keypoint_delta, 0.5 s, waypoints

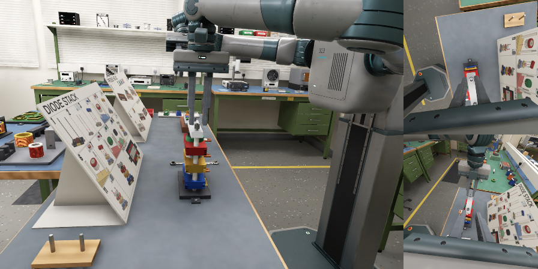R -42 51 839, 12 64 -76, -99 0 -16, 29. L -2 155 645, 0 100 0, -99 0 -13, 22. Camera 365, 1 29 96, 100 -5 0

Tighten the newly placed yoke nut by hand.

R500500499 L500508500500501500500501500
